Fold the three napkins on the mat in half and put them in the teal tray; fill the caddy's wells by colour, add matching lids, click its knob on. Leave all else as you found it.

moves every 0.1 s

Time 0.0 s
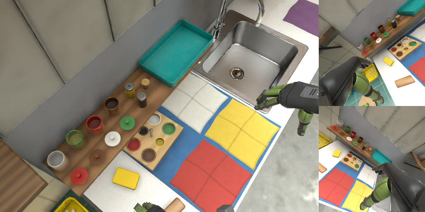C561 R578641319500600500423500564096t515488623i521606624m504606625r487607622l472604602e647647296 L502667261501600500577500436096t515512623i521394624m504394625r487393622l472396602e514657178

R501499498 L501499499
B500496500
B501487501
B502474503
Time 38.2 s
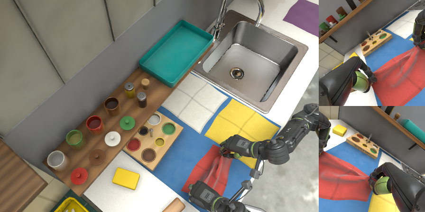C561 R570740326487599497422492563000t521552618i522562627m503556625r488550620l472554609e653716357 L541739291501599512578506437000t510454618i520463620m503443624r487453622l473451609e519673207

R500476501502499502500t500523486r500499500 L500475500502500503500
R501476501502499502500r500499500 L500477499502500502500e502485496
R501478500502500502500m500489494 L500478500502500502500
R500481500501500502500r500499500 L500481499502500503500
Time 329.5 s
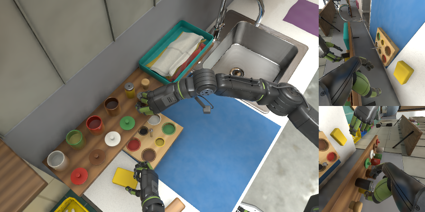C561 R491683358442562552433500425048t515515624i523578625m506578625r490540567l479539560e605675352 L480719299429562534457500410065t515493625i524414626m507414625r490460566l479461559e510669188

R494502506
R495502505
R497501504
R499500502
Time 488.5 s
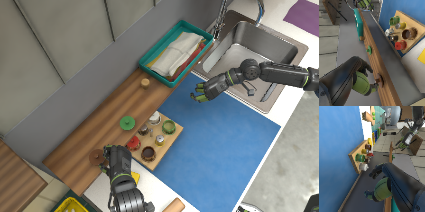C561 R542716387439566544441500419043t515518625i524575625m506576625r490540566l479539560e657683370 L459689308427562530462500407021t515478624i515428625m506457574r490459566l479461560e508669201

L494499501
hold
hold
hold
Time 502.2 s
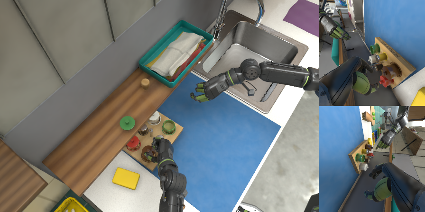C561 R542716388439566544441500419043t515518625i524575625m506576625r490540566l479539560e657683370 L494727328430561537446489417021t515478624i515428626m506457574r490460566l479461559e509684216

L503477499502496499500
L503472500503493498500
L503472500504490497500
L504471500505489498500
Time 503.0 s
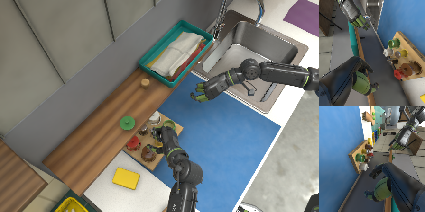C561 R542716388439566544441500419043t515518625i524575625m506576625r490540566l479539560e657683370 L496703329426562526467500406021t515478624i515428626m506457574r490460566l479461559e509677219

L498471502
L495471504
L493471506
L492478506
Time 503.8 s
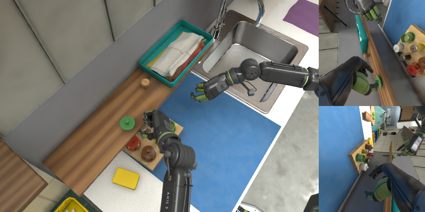C561 R542716388439566544441500419043t515518625i524575625m506576625r490540566l479539560e657684370 L488689336426562526467500406021t515478624i515428626m506457574r490460566l479461559e511669226

L485500506
L485500505
L487500505
L490500503
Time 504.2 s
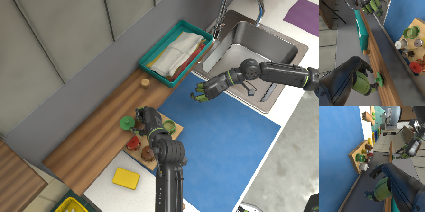C561 R542716388439566544441500419043t515518625i524575625m506576625r490540566l479539560e657684370 L482689339426562526467500406021t515478624i515428626m506457574r490460566l479461559e512669229

L494500501
L497499499
hold
hold
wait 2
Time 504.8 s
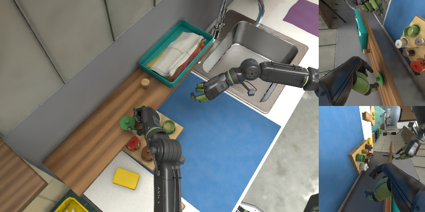C561 R542716388439566544441500419043t515518625i524575625m506576625r490540566l479539560e657683370 L480689339425561526467500406021t515478624i515428626m506457574r490460566l479461559e512670230

L499500499i500501500
L497502499t500498500i500503500
L495503500t500499500i500502500
L494504501t500499500i500502500
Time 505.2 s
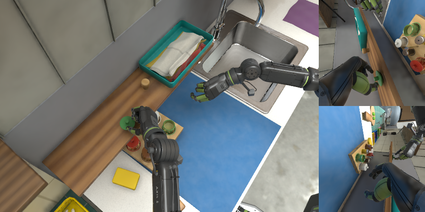C561 R542716388439566544441500419043t515518625i524575625m506576625r490540566l479539560e657684370 L479690340425562526467500405019t515477624i515430626m506457574r490460566l479461559e512670230

L494503501t500499500
L494503500i500502500
L496502500t500499500i500501500
L497501499t500499500i500502500
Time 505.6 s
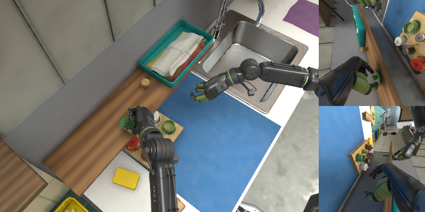C561 R542716388439566544441500419043t515518625i524575625m506576625r490540566l479539560e657684370 L476692341425561526467500406017t515476625i515431626m506456574r490460566l479461559e513671232

L498500499t500499500i500501500
L498500499i500502500
L498500499t500498500i500501500
Le501497503
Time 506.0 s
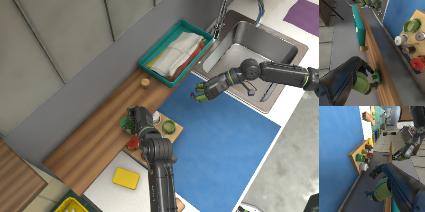C561 R542716388439566544441500419043t515518625i524575625m506576625r490540566l479539560e657683370 L475693341426562526467500406015t515474625i515433626m506456574r490460566l479461559e513672232

hold
hold
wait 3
Lt500495500i500507500
hold
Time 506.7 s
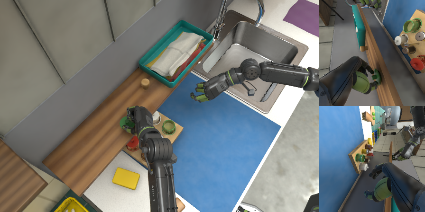C561 R542716388439566544441500419043t515518625i524575625m506576625r490540566l479539560e657683370 L475693341425561526467500406012t515472625i515434626m506456574r490460566l479461559e513671232

Lt499495500i500508500
Lt500495500i501508500
Lt500495500i501508500
Lt500499500i501504499
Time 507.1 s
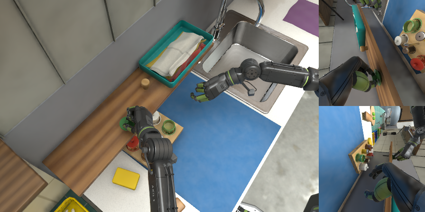C561 R542716388439566544441500419043t515518625i524575625m506576625r490540566l479539560e657683370 L475693341425561526467500406004t515468625i516442627m506456574r490460566l479461559e513671232

Lt500494498i501508497m500500499r500500499
Lt501489496i502511495m500500497r500500497l500500497
Lt501486495i502512495
Lm500500497r500500497
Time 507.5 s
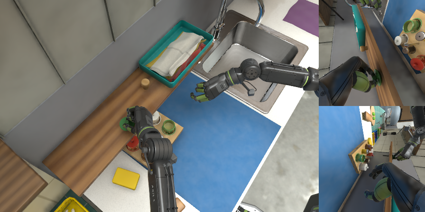C561 R542716388439566544441500419043t515518625i524575625m506576625r490540566l479539560e657683370 L475693341425561526467500406003t515468624i516444626m506456572r490460564l479460557e513671232

Lt501488496m500500497r500500497l501499498
Lm500500497l501499498
Lm500500497r500500497l500499498
Lt501492498i501508497m500500497l500500498
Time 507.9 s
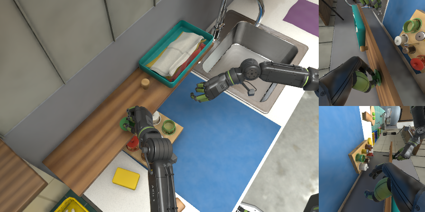C561 R542716388439566544441500419043t515518625i524575625m506576625r490540566l479539560e657683370 L475693341425561526467500406003t515467624i516444626m506456568r490460560l479459554e513671232

Lt501495499i501505498m500500497r500499498l500500498
hold
Lr499498500
L501497498m500500501l500500501
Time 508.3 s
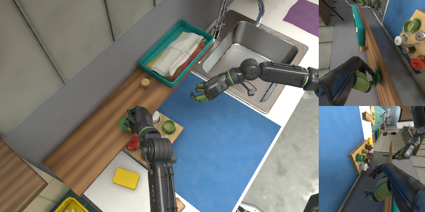C561 R542716388439566544441500419043t515518625i524575625m506576625r490540566l479539560e657683370 L475693341425561526467500406004t515468624i516443625m506456565r490459558l479459553e513671232

L502495498
L503493497
L503492497
L503492497
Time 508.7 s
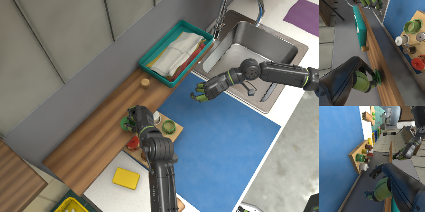C561 R542716388439566544441500419043t515518625i524575625m506576625r490540566l479539560e657683370 L476691341425561526467500406004t515468624i516443625m506456566r490458559l478459553e513670232

L503493497
L502494497500500499500
hold
hold
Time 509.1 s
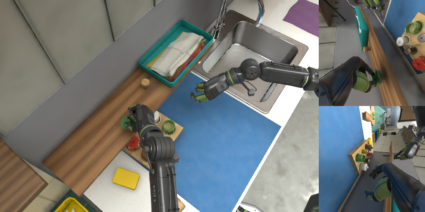C561 R542716388439566544441500419043t515518625i524575625m506576625r490540566l479539560e657683370 L477689340426562526467500406004t515468624i516443625m506456566r490458559l478459553e513669232

hold
L509498495
L518497492
L525496490
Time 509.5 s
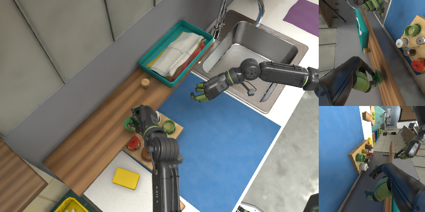C561 R542716388439566544441500419043t515518625i524575625m506576625r490540566l479539560e657683370 L480688339426562526467500406004t515468624i516443625m506456566r490458559l478459553e512668230

L528497489
L526499491t502493498
L523501493t502492498i501507498
L521504495t502491498m500500499r500500499l500500499
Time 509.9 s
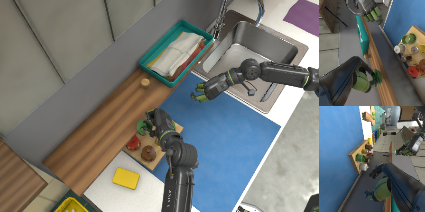C561 R542716388439566544441500419043t515518625i524575625m506576625r490540566l479539560e657683370 L492688336426562526467500406003t516467624i516443625m506456566r490458559l478459553e512668226

L520506497t501492498i501508498m500500498
L518508500r500499498l500499499
L517509502
L515511505e502503508
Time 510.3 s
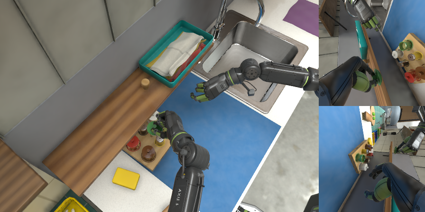C561 R542716388439566544441500419043t515518625i524575625m506576625r490540566l479539560e657683370 L500692336426562526467500406003t516467624i516443626m506456565r490457557l478459552e512670228

L513513507e503502510
L512516509e504507514
L512519510
L512520511
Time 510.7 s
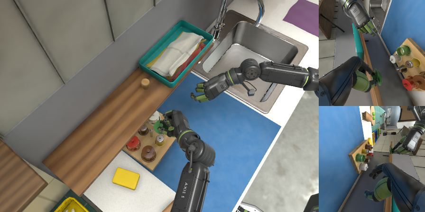C561 R542716388439566544441500419043t515518625i524575625m506576625r490540566l479539560e657684370 L505699341426562526467500406003t516467624i516443626m506456565r490457557l478458552e513672233

L513522511
L512522510
L510521510
L509521511
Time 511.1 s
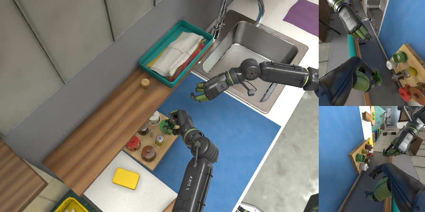C561 R542716388439566544441500419043t515518625i524575625m506576625r490540566l479539560e657683370 L510710346426562526467500406003t516467624i516443626m506456565r490457557l478458552e515678239

L508521512
L507522513
L506521514501500501500
L504521514e510509516
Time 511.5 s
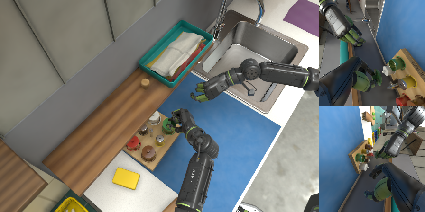C561 R542716388439566544441500419043t515518625i524575625m506576625r490540566l479539560e657683370 L513718352426562526467500406003t516467624i516443626m506456565r490457557l478458552e519684245

L503520512e510510515
L502516510
L501515507t500491498i501510497m500499499r500500499l501500499
L500513504
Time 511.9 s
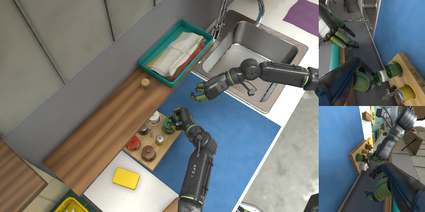C561 R542716388439566544441500419043t515518625i524575625m506576625r490540566l479539560e657683370 L514728358426562526467500406003t516467624i516443626m506456564r490457557l478458552e522689250

L501511502500500500500t500491497m500499499l500500499
L500510501m500500499
L500509501
L501508501
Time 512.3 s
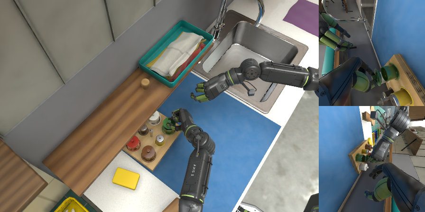C561 R542716388439566544441500419043t515518625i524575625m506576625r490540566l479539560e657683370 L514733360426562526467500405003t515467624i516443626m506455563r490457556l478458551e524692251

L500507500
L500505500
L500502499
hold
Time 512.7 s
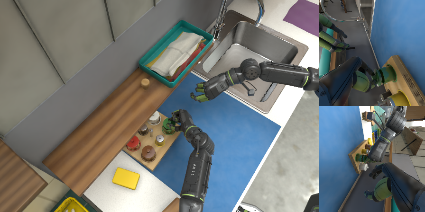C561 R542716388439566544441500419043t515518625i524575625m506576625r490540566l479539560e657683370 L514736360426562526467500406003t515467624i516443626m506455563r490457556l478458551e525693252

L500499498
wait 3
L501500498
hold
L500501498
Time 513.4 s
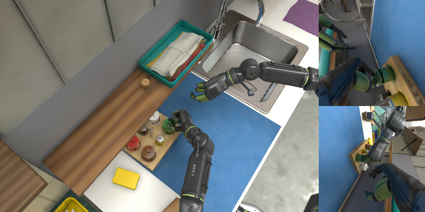C561 R542716388439566544441500419043t515518625i524575625m506576625r490540566l479539560e657683370 L514736360426562526467500406003t515467624i516443626m506455563r490457556l478458551e525694252

L500501498
L500502498
L500502498
L500502499
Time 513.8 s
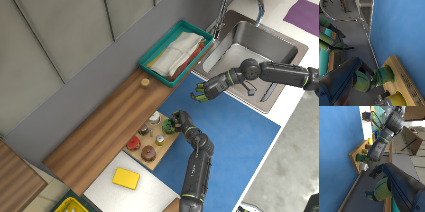C561 R542716388439566544441500419043t515518625i524575625m506576625r490540566l479539560e657683370 L514738360426562526467500406003t515467624i516443626m506455563r490457556l478458551e525695252

L501502499
L501502498
L500502498
L500502498t501495499i501506498m500500501
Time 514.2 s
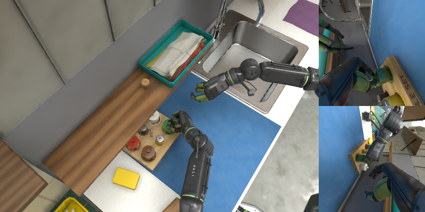C561 R542716388439566544441500419043t515518625i524575625m506576625r490540566l479539560e657683370 L514739360426562526467500406003t515467624i516443626m506455563r490457556l478458551e525695252

Lm500501502r500500501l501500501
L501501498m500501503r500501502l501501502
Lt501493498i501507498
Lt501491498i501508498
Lt502490497i502509497m500499499r500499499l500499499
Lt502490497i502510496m500499498r500499498
Lt501492498i501508497
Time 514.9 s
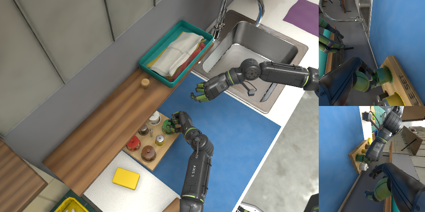C561 R542716387439566544441500419043t515518625i524575625m506576625r490540566l479539560e657683370 L514739360426562526467500406003t515467624i516443626m507455565r490458557l478458552e525696252

Lt500497499i500503499m500501500r500501500l500501501
Lt500501500i500499500m500501501r500501501l500501501
Lt500503500i500497500
Lt500505500i499495500m500500501r500500501
Lt500507500i499490500m500499503r500500503l500500502
Lt500503500i499490500m500500504r500500504
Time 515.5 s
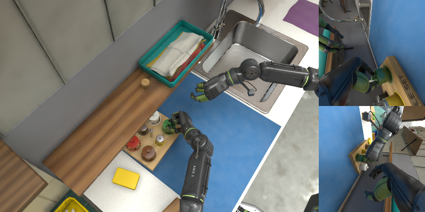C561 R542716387439566544441500419043t515518625i524575625m506576625r490540566l479539560e657683370 L514740360426562526467500406011t514473624i515438625m507456566r490459559l478459553e525696252

Lt501500500i499491499m500500504r500500504l501502503
Lt501500500i500493499r500500503l501502503
L500497499m500500502l501501503
L500494498t501503500i500498500m500500502r500500502
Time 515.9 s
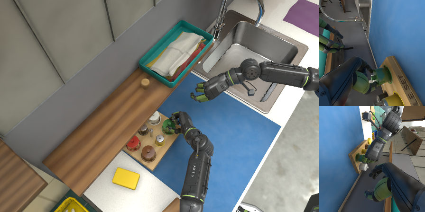C561 R542716388439566544441500419043t515518625i524575625m506576625r490540566l479539560e657683370 L514740360426562526467500406017t515474624i515428624m507456570r490459563l479461557e525696252

L500491498i500501501m499500502r500500502l500500502
L501488497t500503500m499501503r500501502
L502484495m500500502l500500502
L503483493m500500502r500501501e496489498
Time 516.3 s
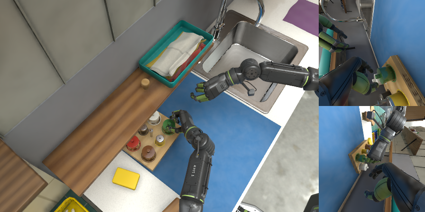C561 R542716388439566544441500419043t515518625i524575625m506576625r490540566l479539560e657683370 L514735360426562526467500406020t515477624i515428625m506457573r490459566l478461559e524693251

L502488495
hold
hold
hold
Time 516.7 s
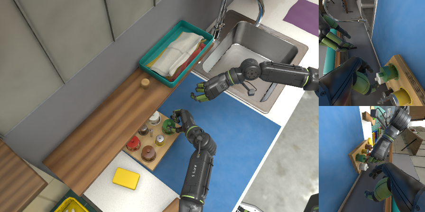C561 R542716388439566544441500419043t515518625i524575625m506576625r490540566l479539560e657683370 L515732359426562526467500406020t515477624i515429626m506456574r490460566l478461560e523691250

R499497497 L502492494t500501500
R498494495500502500500i500501500 L502485489i500499500
R497489492501503500500 L499486486500501500500t500501500
R496486489501504501500t500499500m500501500 L496490485500503500500t500502500i500499500
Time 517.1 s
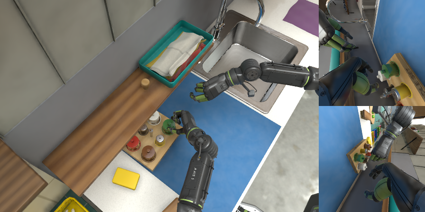C561 R541713386440565547439500421043t515518625i524576625m506576625r490540566l479539560e656682370 L515728355426562527466500406021t515478624i515428626m506456574r490460566l478461560e521689247

R494483488501505501500 L491492481500504500500
R493481487501506501500 L488493478500506500500i500499500
R492480486500507501500 L485494475500507500500
R492480485500507501500t500499500i500501500m500501500 L483494473500507500500t500502500i500498500e486489471
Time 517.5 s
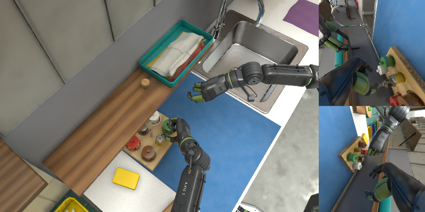C561 R539706382444564552432500427044t515517625i524576625m506577625r490540566l479539560e655677370 L510726347428561533459500409023t515479624i515427626m506456574r490460566l478461560e515687236

R491481485501507500500e490484499 L483495473500507499500i500499500e487488468
R491482485501507500500 L482496473500506499500i500499500
R489481485501506501500 L482497474500505500500i500499500
R488482485500506501500 L483498476500503500500
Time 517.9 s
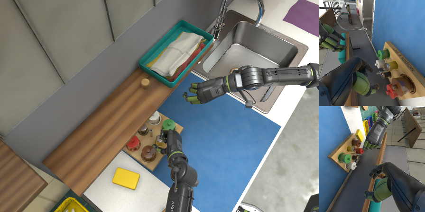C561 R533697375449563559424500435046t515517625i524577625m506577625r490540566l479539560e650671370 L501724335432562540450500414026t515481624i515425626m506456574r490460566l478461560e510683222

R485481484500507500500 L482499478
R483480483501508500500 L482499479500501500500t501501500i500499500
R482480482501508501500 L481500479
R481480482501508501500 L479501478t500501500
